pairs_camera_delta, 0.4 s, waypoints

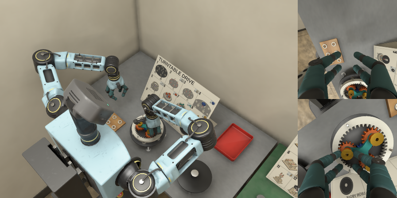R 21 156 1400, 4 62 79, -29 -75 60, 25, tips 19 -21 131, 19 20 131, -19 20 131, -19 -19 131. L -167 -26 1498, 4 62 79, 86 -43 29, 29, tips 18 22 131, 19 -23 131, -19 -22 131, -19 22 131. Base. Camera 1310, -4 -61 -79

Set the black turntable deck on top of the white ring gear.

R: position x=+1 y=+3 z=-1 rotation rx=+0.7 ry=+5.9 rz=+8.1 grip=-24 thumb thumb_x=+0 thumb_y=+12 thumb_z=-4 index index_x=+0 index_y=-19 index_z=-7 middle middle_x=+0 middle_y=-17 middle_z=-6 ring ring_x=+0 ring_y=+18 ring_z=-7 | L: position x=+0 y=+0 z=+0 thumb thumb_x=+0 thumb_y=+0 thumb_z=+0 index index_x=+0 index_y=+0 index_z=+0 middle middle_x=+0 middle_y=+1 middle_z=+0 ring ring_x=+0 ring_y=-1 ring_z=+0 | base forward=+0 left=+0 turn_left=+0.0
